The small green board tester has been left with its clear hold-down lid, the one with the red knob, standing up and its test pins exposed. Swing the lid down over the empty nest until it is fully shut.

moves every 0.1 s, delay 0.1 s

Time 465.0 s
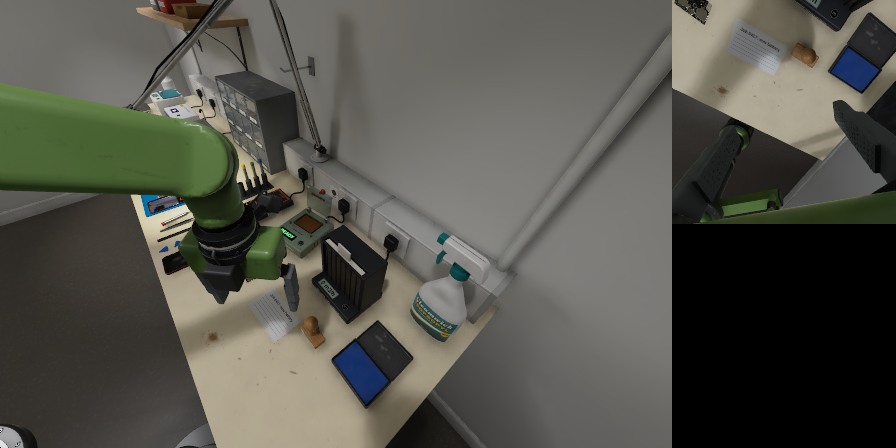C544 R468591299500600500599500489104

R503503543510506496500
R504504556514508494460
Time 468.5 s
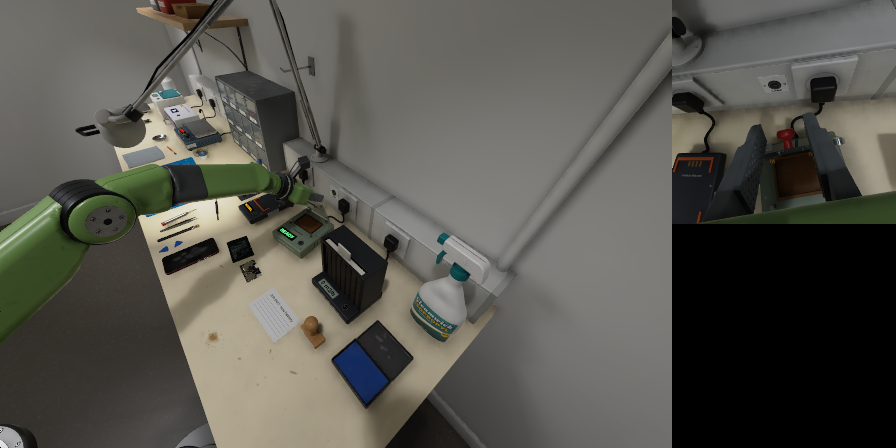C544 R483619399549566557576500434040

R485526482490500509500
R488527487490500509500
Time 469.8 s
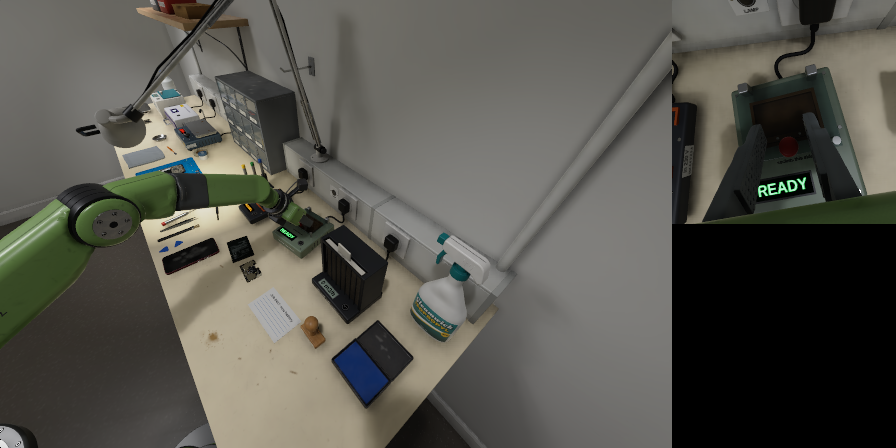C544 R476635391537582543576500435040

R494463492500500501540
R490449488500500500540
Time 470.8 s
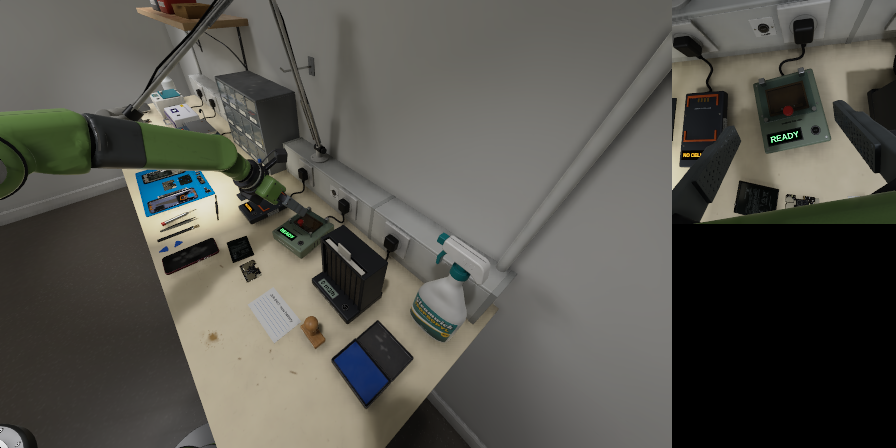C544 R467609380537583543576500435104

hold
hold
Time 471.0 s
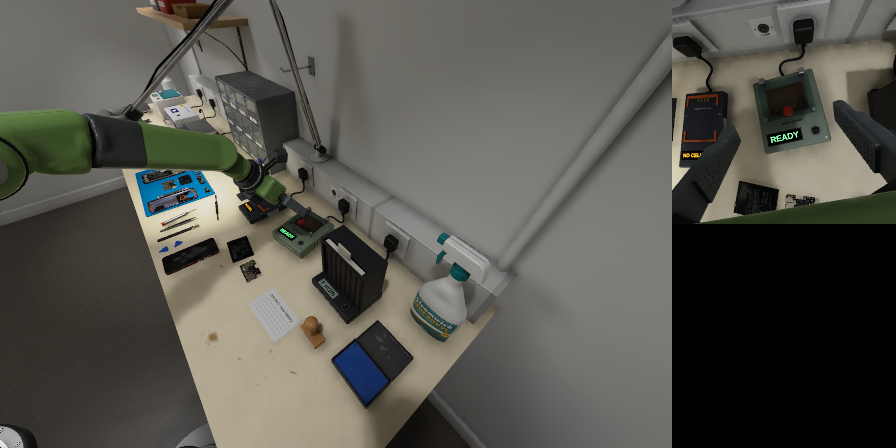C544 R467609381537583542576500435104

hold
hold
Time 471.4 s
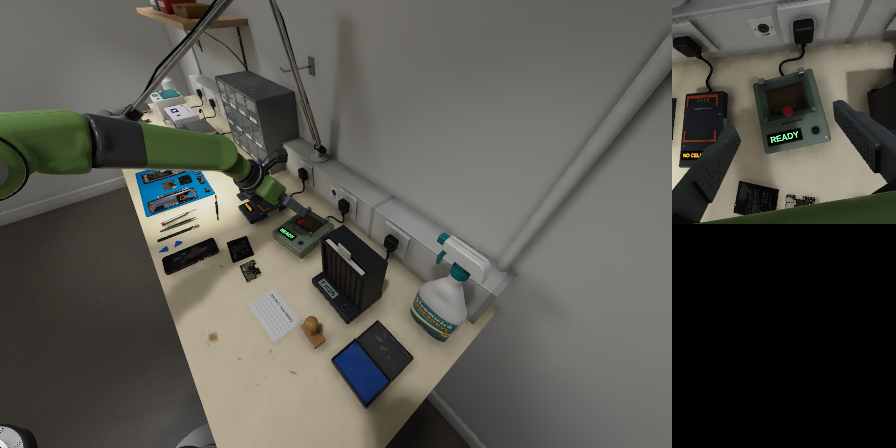C544 R467609381537583542576500435104

done
